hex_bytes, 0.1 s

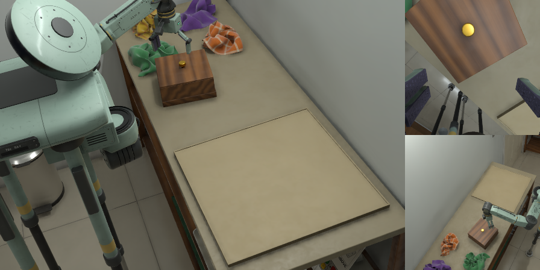R -234 1072 1722, 0 100 0, 92 0 -39, 120. Base. Camera 1290, -8 65 75, 99 12 0

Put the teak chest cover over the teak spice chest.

done
